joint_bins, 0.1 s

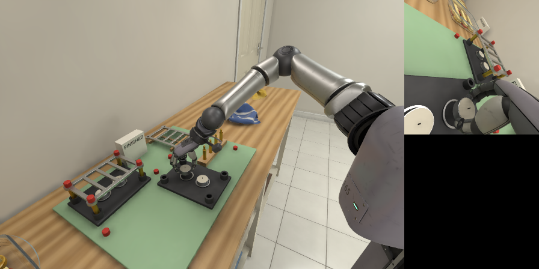R joints 124 53 37 111 -109 -29 45, 521 -163 58, 1 0 -100, 93 38 0, 32, tips 13 16 105, 20 61 105, 5 60 105, -9 36 48. Torso joints 780. Base. Camera 329 312 497, 22 -83 -51, -97 -25 -2

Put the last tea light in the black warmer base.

128 128 128 128 128 128 128 54 128 128 128 128 128 128 128 128 128 128 128 128 128 128 128 128
